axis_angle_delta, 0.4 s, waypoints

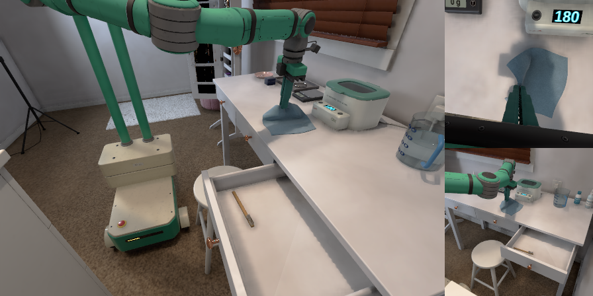R 197 692 173, -12 1 -99, 99 -6 -12, 3. Camera 869 281 505, -80 19 -57, 26 96 -5

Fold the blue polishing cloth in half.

position: 0.0 0.0 0.0; rotation: -0.73 -0.68 -0.05 0.1; gripper: 0.6
